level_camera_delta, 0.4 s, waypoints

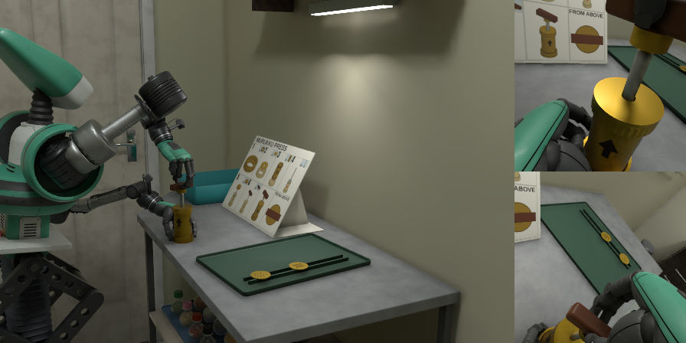R -230 392 1643, 1 100 1, 79 0 -61, 15, tips 15 31 124, 24 62 125, 7 61 125, -10 43 56, -22 42 51. L -233 559 1647, 29 68 -67, -92 0 -39, 39, tips 12 -10 124, 15 -84 125, 6 -45 63, -10 -43 56, -22 -42 50. Base. Camera 1424, 0 21 98, 100 0 0

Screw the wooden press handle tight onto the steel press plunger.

R500504500500605501485t504525490i498487495m498488495r500499500l500500500 L501500500500500500485t501476497i502525497m500500500r500500500l501500500 B500500500
